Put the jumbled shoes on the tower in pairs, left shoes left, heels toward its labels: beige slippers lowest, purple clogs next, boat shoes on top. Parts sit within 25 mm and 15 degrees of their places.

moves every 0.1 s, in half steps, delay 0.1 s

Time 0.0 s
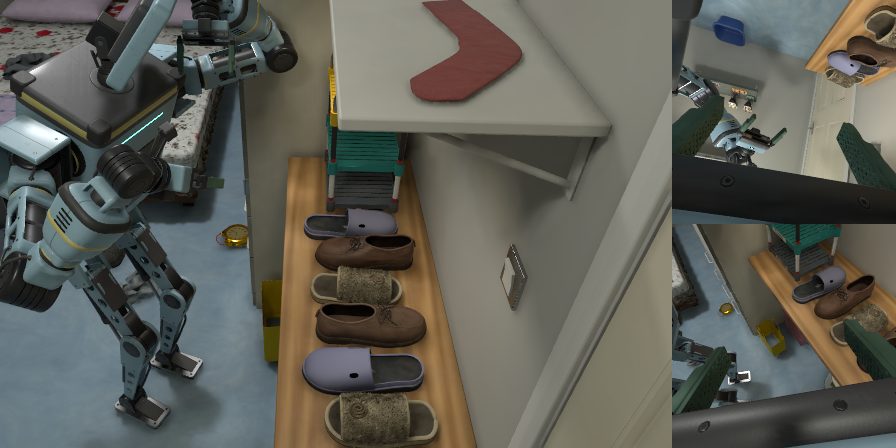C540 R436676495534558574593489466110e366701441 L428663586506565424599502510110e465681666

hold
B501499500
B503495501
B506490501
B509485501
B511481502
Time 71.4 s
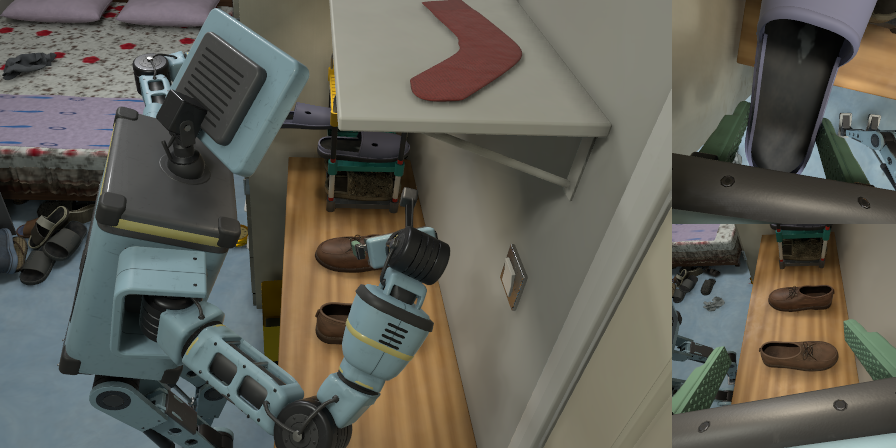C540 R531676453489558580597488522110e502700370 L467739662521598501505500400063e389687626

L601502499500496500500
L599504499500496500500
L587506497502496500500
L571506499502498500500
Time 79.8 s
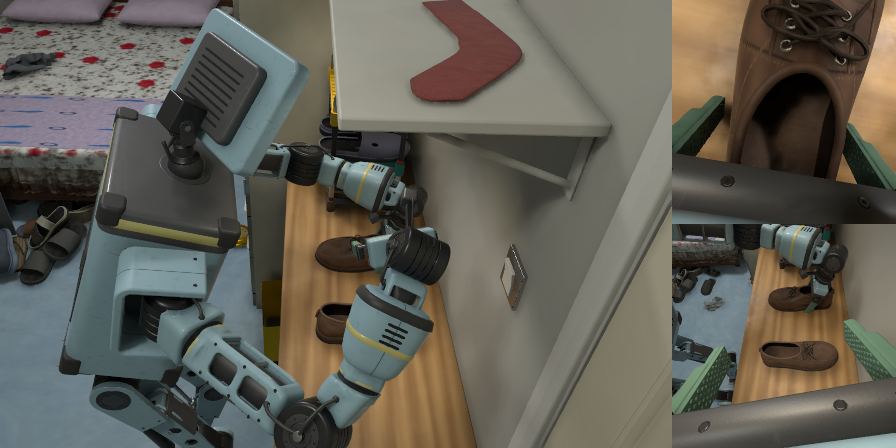C540 R531676453489558580597489522110e502700370 L541784555463593498497500600109e488719575

L500498500500500500460
L500500500500500500460
L500500500500500500460
L500500500500500500460
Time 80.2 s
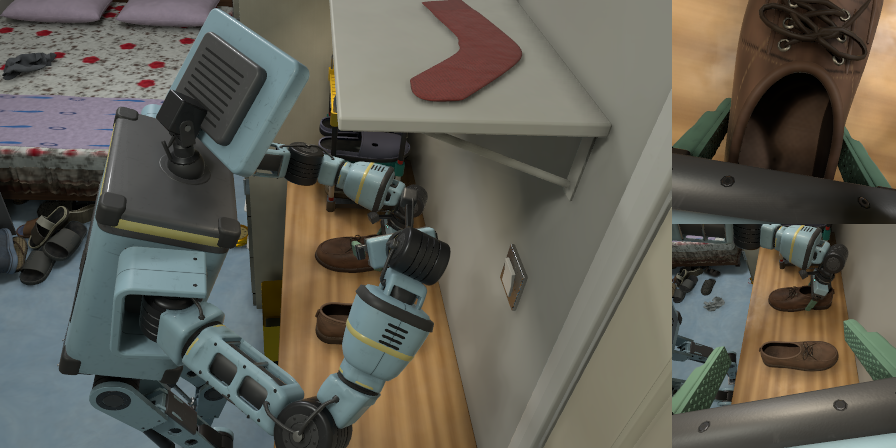C540 R531676453489558580597489522110e502700370 L541784555463593498497500600085e488719575

L500500500500500500490
L500500500500500500490
L500500500500498500490
L500500500500498500490
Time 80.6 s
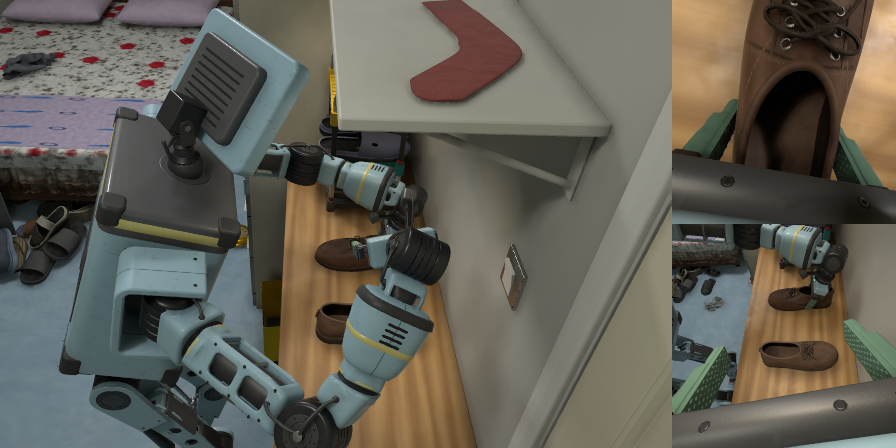C540 R531676453489558580597489522110e502700370 L541784555463593499497500600078e488719575

L500500500500500500490
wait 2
L496484499
L492464499500500502500e499480520
L488430500
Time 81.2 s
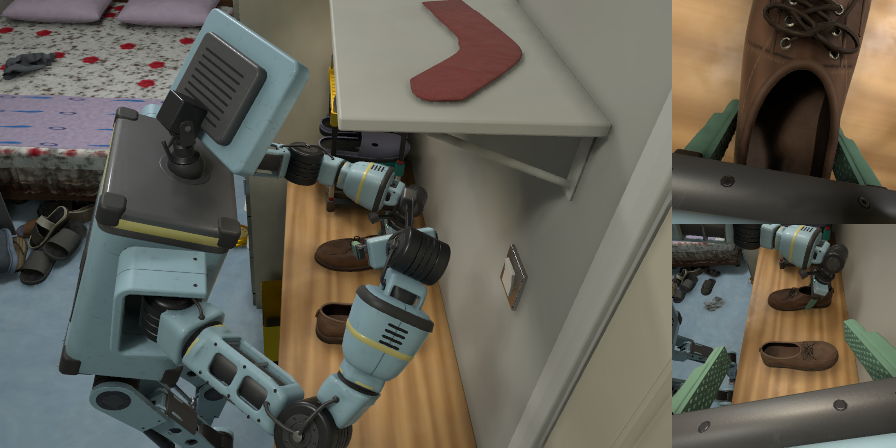C540 R531676453489558580597489522110e502701370 L541782555463593499497500600077e487717578

L482406501501498504500
L469390503501488504500e486452551
L455394505499476504500e476456563
L436400509499458504500e455472582
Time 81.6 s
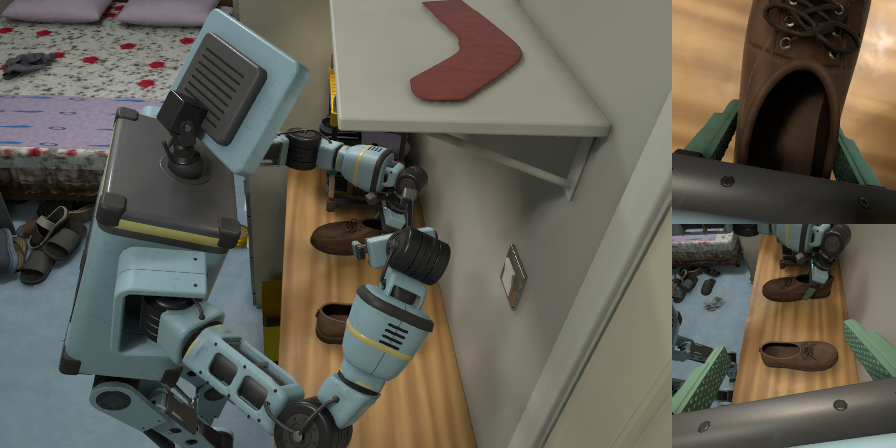C540 R531676453489558580597489522110e502700370 L536763555462592497490500600077e484708589

L417410512499442504500e440484592
L407414516499430504500e420486599
L400414517497424504500e406482597
L398418517497422504500e397478590
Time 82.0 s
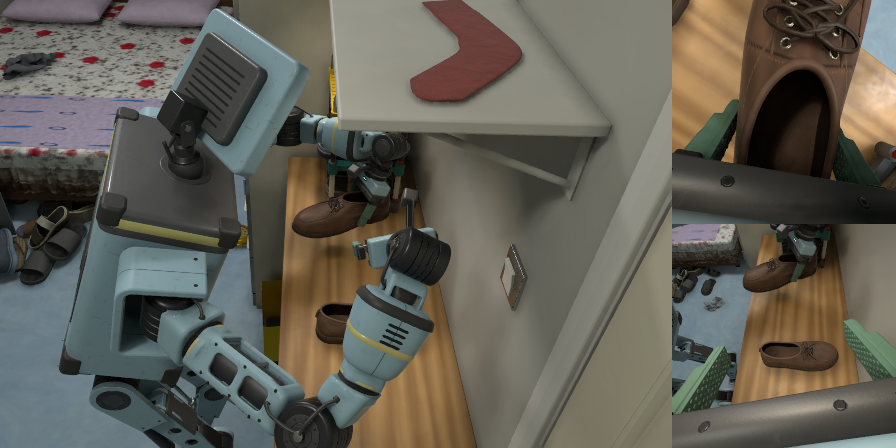C540 R531676453489558580597489522110e502700370 L519744557467592480447500585077e467705610

L402418518497422504500e391470581
L407422524497422504500
L412426535497422504500
L418430548498420502500
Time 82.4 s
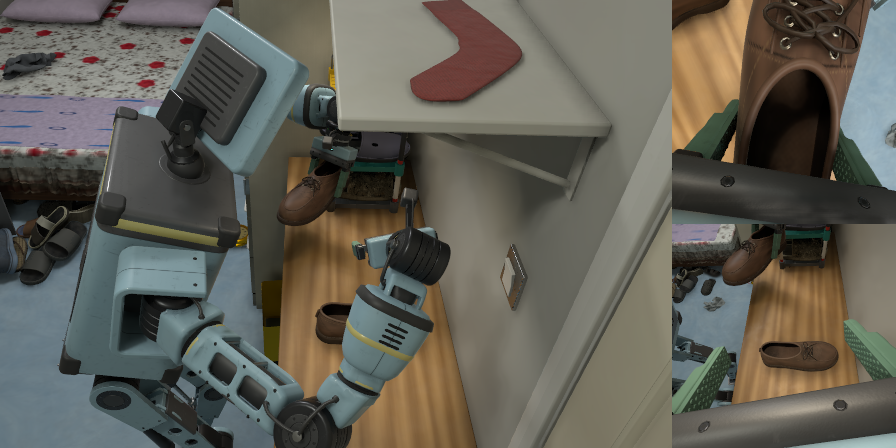C540 R531676453489558580597489522110e502700370 L498727562484592464409500542077e442698625

L424436561498420502500
L430442574498422502500
L439446586498422502500
L445450599498422500500
